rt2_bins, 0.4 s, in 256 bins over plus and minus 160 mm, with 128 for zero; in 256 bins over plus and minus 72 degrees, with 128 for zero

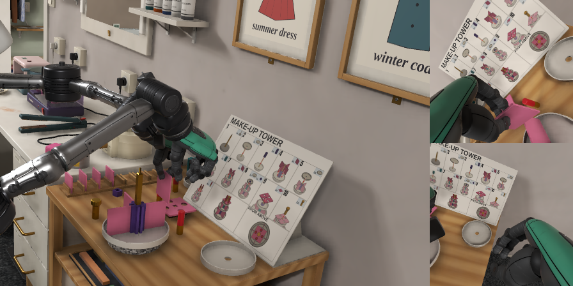R 533 -354 1031, -3 29 -96, 99 10 0, 13, tips 15 33 125, 23 61 125, 7 61 126, -10 40 66, -22 39 59. L 574 -116 928, 0 25 -97, -98 -17 -5, 0, tips 15 -39 123, 24 -52 125, 7 -53 124, -10 -43 56, -22 -42 51. Base. Camera 171 -1254 1432, 40 86 -32, 92 -38 11

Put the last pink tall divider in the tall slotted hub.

0 128 128 128 128 128 128 220 128 128 128 128 128 128 128 128 128 128 128 128 128 128 128 91 103 121 128 127 127 255 128 128 128 128 128 128 128 128 128 128 128 128 128 128 128 128 128 128
